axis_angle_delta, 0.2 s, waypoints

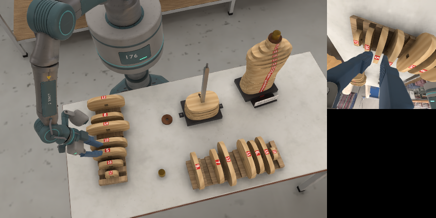R 527 -258 134, 6 50 -86, -99 13 1, 23. Base. Camera 1059 -86 1283, -47 10 -88, 29 96 -5

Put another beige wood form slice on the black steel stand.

position: 0.0 0.5 -1.8; rotation: -0.54 -0.66 -0.52 0.1
base: 0.0 0.0 0.0
